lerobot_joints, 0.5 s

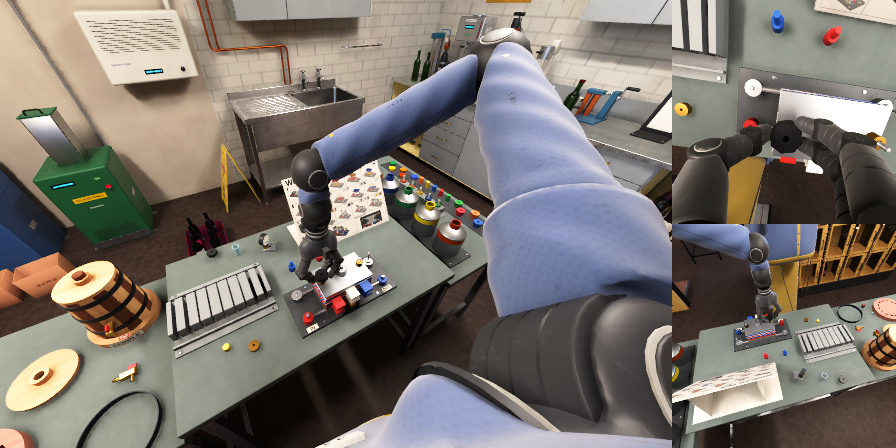R joints 110 45 -123 133 -67 -2 -102, 551 -229 153, 0 0 -100, 9 -100 0, 28, tips 0 -26 176, 15 23 177, -15 28 178. Torso joints 794. Base. Camera 130 -48 777, 64 -36 -67, -49 -87 0
{"j1.pos": 109.9, "j2.pos": 44.9, "j3.pos": -123.2, "j4.pos": 132.7, "j5.pos": -67.0, "j6.pos": -2.4, "j7.pos": -101.8, "grip.pos": 19, "thumb_x.pos": 0.0, "thumb_y.pos": -25.5, "thumb_z.pos": 175.8, "index_x.pos": 15.2, "index_y.pos": 23.1, "index_z.pos": 177.1, "middle_x.pos": -15.2, "middle_y.pos": 27.8, "middle_z.pos": 178.1, "t1.pos": 794.5, "forward.pos": 0.0, "left.pos": 0.0, "turn_left.pos": 0.0}

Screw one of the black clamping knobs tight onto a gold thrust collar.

{"j1.pos": 109.0, "j2.pos": 45.5, "j3.pos": -121.9, "j4.pos": 132.8, "j5.pos": -68.0, "j6.pos": -2.6, "j7.pos": -47.5, "grip.pos": 9, "thumb_x.pos": 0.0, "thumb_y.pos": -14.1, "thumb_z.pos": 172.3, "index_x.pos": 15.2, "index_y.pos": 16.2, "index_z.pos": 175.1, "middle_x.pos": -15.2, "middle_y.pos": 16.1, "middle_z.pos": 175.1, "t1.pos": 794.1, "forward.pos": -0.1, "left.pos": -0.1, "turn_left.pos": 0.0}
